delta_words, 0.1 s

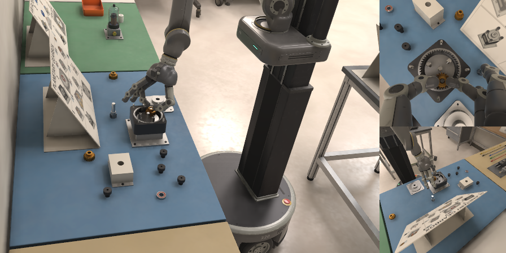R -30 945 1365, -26 89 -38, -87 -4 50, 13, tips 0 -20 158, 30 95 176, 0 17 161, -30 95 176. Base. Camera 1044, 7 59 80, 99 -12 0

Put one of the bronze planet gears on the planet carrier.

R down 1 close 13t500509495i500501500m500485491r500500500
